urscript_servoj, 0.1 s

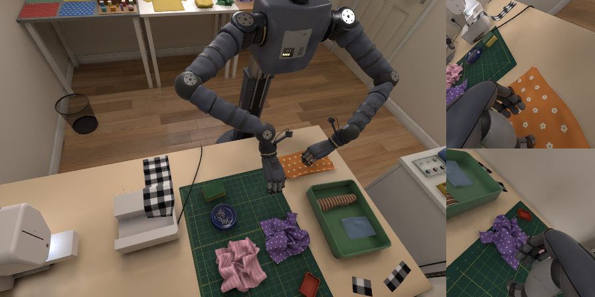R joints 72 53 -98 107 31 -50 69, 566 -214 903, 9 0 -100, 99 15 8, 34, tips 15 22 125, 21 71 125, 4 72 125, -12 72 122, -27 74 109. L joints 57 39 -91 92 91 -41 -50, 441 74 798, 0 0 -100, 3 100 0, 42, tips 15 -19 125, 21 -75 126, 4 -75 125, -12 -76 122, -28 -77 109. Torso joints 758. Base. Camera 874 -573 1677, -54 23 -81, 28 96 8
servoj([1.2604, 0.9309, -1.7145, 1.8593, 0.5452, -0.8710, 1.2102]) # right
rq_move(164) # right
set_thumb([0.015, 0.022, 0.125]) # right
set_index([0.021, 0.071, 0.125]) # right
set_middle([0.004, 0.072, 0.125]) # right
set_ring([-0.012, 0.072, 0.122]) # right
set_little([-0.027, 0.074, 0.109]) # right
servoj([0.9896, 0.6727, -1.5953, 1.6075, 1.5942, -0.7210, -0.8698]) # left
rq_move(145) # left
set_thumb([0.015, -0.019, 0.125]) # left
set_index([0.021, -0.075, 0.126]) # left
set_middle([0.004, -0.075, 0.125]) # left
set_ring([-0.012, -0.076, 0.122]) # left
set_little([-0.028, -0.077, 0.109]) # left
set_torso([0.758])
set_base([0.000, 0.000, 0.0000])

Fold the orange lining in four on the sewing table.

rq_move(163) # right
set_index([0.021, 0.072, 0.126]) # right
set_middle([0.004, 0.071, 0.125]) # right
set_ring([-0.012, 0.072, 0.121]) # right
set_little([-0.028, 0.074, 0.109]) # right
servoj([0.9499, 0.6513, -1.5946, 1.5570, 1.5946, -0.6958, -0.9139]) # left
rq_move(144) # left
set_thumb([0.015, -0.018, 0.125]) # left
set_index([0.021, -0.075, 0.125]) # left
set_little([-0.028, -0.078, 0.109]) # left
set_base([0.000, 0.000, 0.0007])
